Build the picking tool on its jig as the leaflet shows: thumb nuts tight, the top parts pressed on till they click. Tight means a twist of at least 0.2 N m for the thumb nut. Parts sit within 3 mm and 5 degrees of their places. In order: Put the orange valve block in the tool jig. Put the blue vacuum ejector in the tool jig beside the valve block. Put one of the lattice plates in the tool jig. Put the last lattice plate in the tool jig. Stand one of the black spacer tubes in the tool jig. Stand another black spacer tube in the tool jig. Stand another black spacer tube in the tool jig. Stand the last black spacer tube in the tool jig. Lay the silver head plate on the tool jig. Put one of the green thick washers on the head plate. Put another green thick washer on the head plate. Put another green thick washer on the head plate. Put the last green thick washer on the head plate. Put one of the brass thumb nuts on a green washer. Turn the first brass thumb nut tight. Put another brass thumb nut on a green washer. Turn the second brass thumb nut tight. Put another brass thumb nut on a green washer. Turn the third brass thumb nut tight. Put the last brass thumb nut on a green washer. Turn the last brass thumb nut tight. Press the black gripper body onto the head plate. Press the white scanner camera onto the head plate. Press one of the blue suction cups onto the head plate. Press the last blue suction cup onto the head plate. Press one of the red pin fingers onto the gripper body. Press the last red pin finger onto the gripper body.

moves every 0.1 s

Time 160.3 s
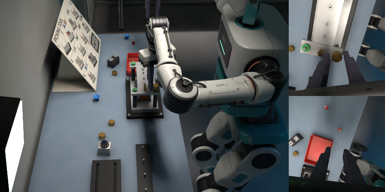C541 R514694610500600500598500521032e570658650 L517715507500600500590500543034e531662434

L501500501500475500500
L501500501500453500500
L500500500500443500500e502492499
L500500500500442500500
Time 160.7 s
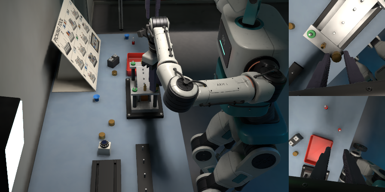C541 R514694610500600500598500521032e570658650 L518715507500600500550500587034e532660434

L500499500500442500500
L500500500500442500500e502491499
L500500500500442500500
L500500500500442500500
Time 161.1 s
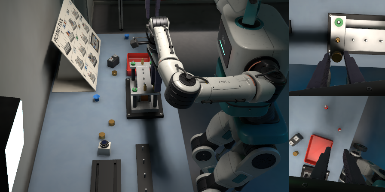C541 R514694610500600500598500521032e570658650 L518715507500600500464500593034e532656434

L500500500500442500500e502491500
L500500500500442500500
L500500500500442500500
L500500500500442500500e503490500
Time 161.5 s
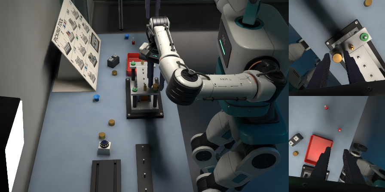C541 R514694610500600500598500521032e570658650 L518715507500600500405500530034e533653433

L500500500500442500500
L500499500500442500500
L500499500500442500500e504488500
L500500500500442500500
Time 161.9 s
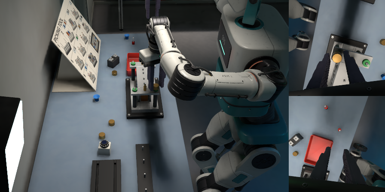C541 R514694610500600500598500521032e570658650 L518715507500600500417499444034e535648434

L500500500501442500500
L500500500501442500500e504489501
L500500500500442500500
L500500500500442500500e505487503
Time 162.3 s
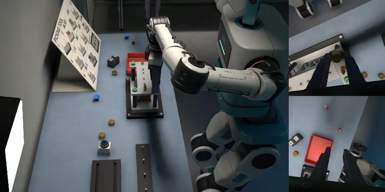C541 R514694610500600500598500521032e570658650 L518715507500600500492500400034e536643434

L500500500500442500500
L500499500501446500466
L500500500501467500500
L500500500500489500500
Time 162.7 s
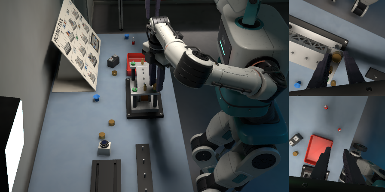C541 R514694610500600500598500521032e570658650 L518715507500600500559500419033e538639435

hold
hold
hold
L500500499500525499500e498503499
L500501499500550499500
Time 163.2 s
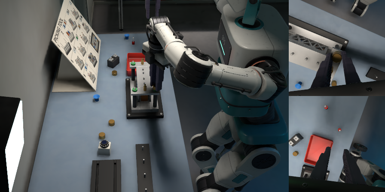C541 R514694610500600500598500521032e570658650 L518715507500600500549500413023e538640435

L500501499500557500500
L500501500500558500500e496511499
L500501500500558500500
L500501500500558500500
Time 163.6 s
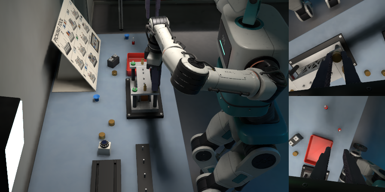C541 R515694610500600500598500521032e570658650 L518715507500600500463500407023e536645434

L500500500500558500500e496511499
L500500500500558500500
L500500500500558500500
L500500500500558500500e498507500
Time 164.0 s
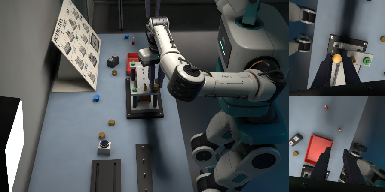C541 R514694610500600500598500521032e570658650 L517715507500600500404500471023e534651433

L500500500500559500500
L500500500500559500500
L500500500500558500500
L501500500500558500500e498507500
